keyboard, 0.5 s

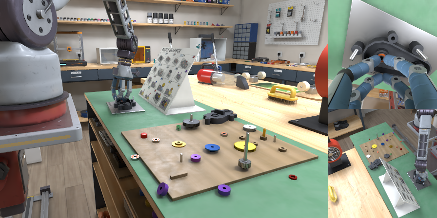R -203 246 1073, -16 98 -15, 69 0 -73, 4, tips 19 -10 147, 18 10 147, -18 5 146, -18 -6 146. Base. Camera 289, 0 27 96, 100 0 0

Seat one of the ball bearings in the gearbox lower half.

> z12 thumb 0 -17 4 index 0 23 7 middle 0 23 7 ring 0 -23 7
